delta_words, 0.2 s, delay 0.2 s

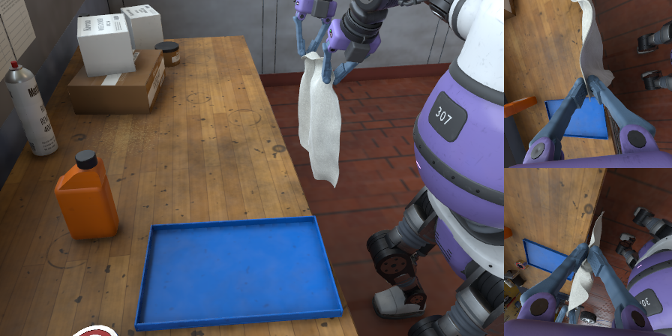R 132 369 961, -15 97 -16, 97 18 14, 2. L 161 344 768, -22 89 39, 97 17 15, 1. Camera 645, 0 60 80, 100 0 0

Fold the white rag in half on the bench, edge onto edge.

R right 0 open 1 L right 0 close 1
